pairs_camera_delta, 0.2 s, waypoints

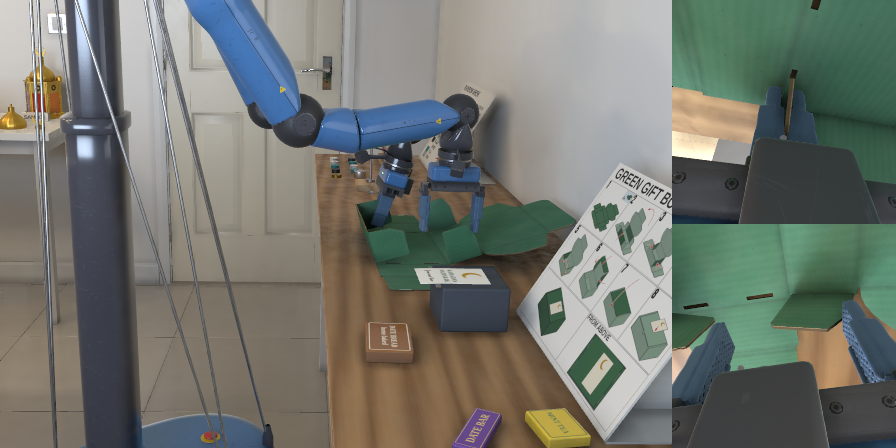R 226 2 1589, -5 96 27, 99 2 11, 94. L 95 -9 1812, -31 92 22, 10 27 -96, 6. Base. Camera 1304, 2 -96 -27

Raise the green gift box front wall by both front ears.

R: position x=-15 y=+2 z=-1 rotation rx=+0.0 ry=-0.3 rz=+0.8 grip=-1 | L: position x=+1 y=+0 z=+0 rotation rx=+0.4 ry=-0.3 rz=+0.1 grip=-6 | base forward=+0 left=+0 turn_left=+0.0
